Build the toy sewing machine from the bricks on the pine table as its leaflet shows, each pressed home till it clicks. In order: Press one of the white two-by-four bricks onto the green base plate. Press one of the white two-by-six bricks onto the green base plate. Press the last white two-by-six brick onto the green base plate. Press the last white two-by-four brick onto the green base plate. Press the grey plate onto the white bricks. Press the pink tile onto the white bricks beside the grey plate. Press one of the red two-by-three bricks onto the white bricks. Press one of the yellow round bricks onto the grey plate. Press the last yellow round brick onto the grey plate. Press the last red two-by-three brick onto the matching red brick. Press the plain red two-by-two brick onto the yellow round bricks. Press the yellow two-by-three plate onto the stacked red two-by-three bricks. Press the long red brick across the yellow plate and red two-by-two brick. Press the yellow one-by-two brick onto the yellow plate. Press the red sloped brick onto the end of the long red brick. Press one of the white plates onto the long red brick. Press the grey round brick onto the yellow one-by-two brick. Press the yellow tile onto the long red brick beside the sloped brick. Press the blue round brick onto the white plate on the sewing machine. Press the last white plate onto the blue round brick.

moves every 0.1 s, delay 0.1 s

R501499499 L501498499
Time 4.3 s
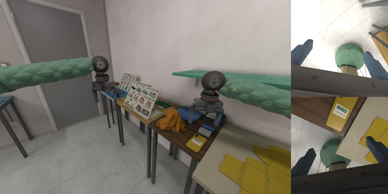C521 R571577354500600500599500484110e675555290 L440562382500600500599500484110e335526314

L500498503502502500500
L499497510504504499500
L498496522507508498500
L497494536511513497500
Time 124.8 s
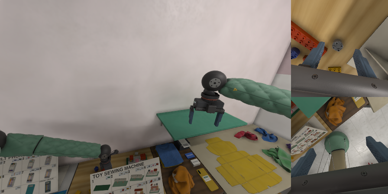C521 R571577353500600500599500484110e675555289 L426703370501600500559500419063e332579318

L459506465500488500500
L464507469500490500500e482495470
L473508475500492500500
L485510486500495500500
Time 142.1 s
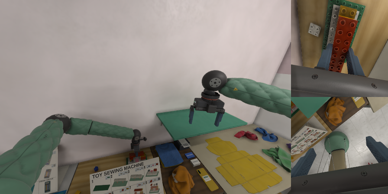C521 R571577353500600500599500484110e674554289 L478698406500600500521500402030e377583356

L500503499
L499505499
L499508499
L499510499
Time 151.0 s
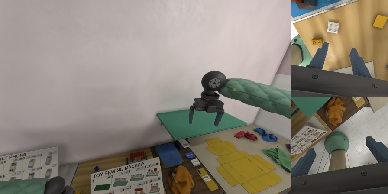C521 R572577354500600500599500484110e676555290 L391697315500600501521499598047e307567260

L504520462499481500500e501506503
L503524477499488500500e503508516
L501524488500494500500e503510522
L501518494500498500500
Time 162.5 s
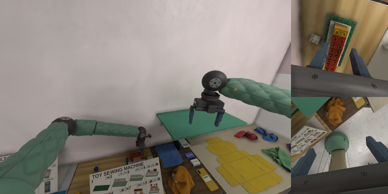C521 R571577352500600500599500484110e674554289 L486692407499600500527500404047e379588356

L444502479500490500500e459498475
L443502479499490500500e460499473
L443502479499490500500e460497471
L444501479500490500500e461496469
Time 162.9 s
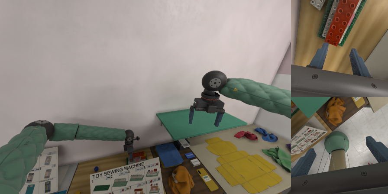C521 R571577353500600500599500484110e675554289 L462693398500600500541500409047e359586344

L444501479500490500500e464497468
L443501478500490500500e465497466
L445501479500490500500e468496466
L444501479500490500500e469493465
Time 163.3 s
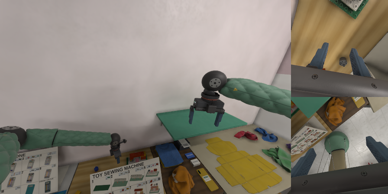C521 R571577353500600500599500484110e675554289 L438694389500600500554500416047e341583328

L444501479500490500500
L445500479500490501500
L445501479500490501500
L454508481500492500500
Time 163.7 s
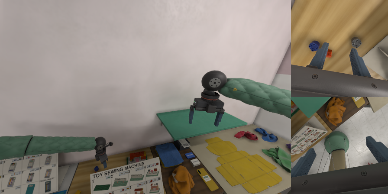C521 R571577353500600500599500484110e675554289 L414695381500600500566500425047e327579310

L465515486500494500500
L480523492500496500500
L491528496e507508511
L498525499
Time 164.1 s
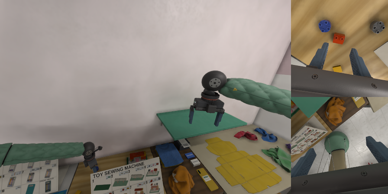C521 R572577354500600500599500484110e676555290 L398702375500600500573500432047e321579300

L501517499
L501509498
hold
hold
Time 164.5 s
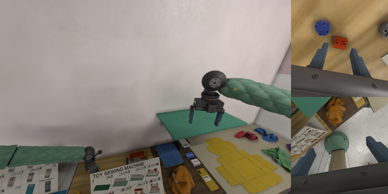C521 R571577353500600500599500484110e675554289 L397710374500600500574500432047e323581302

hold
hold
hold
L502499500
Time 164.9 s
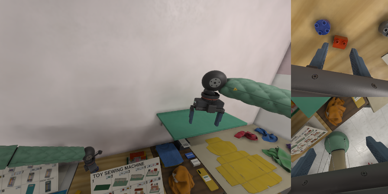C521 R572577353500600500599500484110e675555290 L397710374500600500574500432047e323581302

L503498500
hold
hold
hold
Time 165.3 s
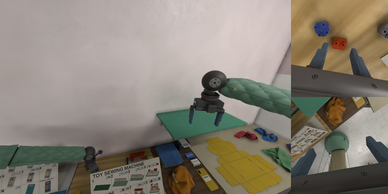C521 R571577353500600500599500484110e675554289 L398710375500600500574500432047e323581303

L500502499
L500506499
L501510499
L501513499
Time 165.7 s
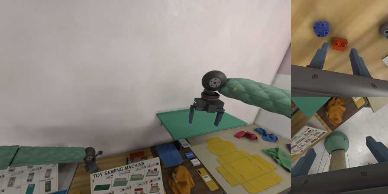C521 R571577353500600500599500484110e675554290 L398712375500600500574500432047e323582303

L501512499500499500500
L501507498
L500502498
L500499499
